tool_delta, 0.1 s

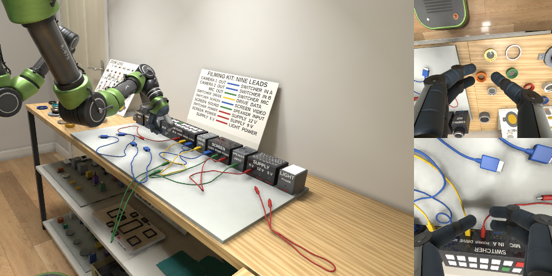R -150 380 1107, 14 99 2, -77 10 63, 18, tips 0 -18 130, 12 17 130, -12 17 130. L -596 272 1287, 0 100 0, -56 0 83, 24, tips 0 21 146, 12 -19 147, -12 -20 147. Base. Camera 447, 2 33 95, 100 -7 0

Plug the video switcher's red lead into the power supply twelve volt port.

R513501498500498498499t500500500i500500500m500501500 L500500500500500500501t500500500i500500499m500500500 B500500500
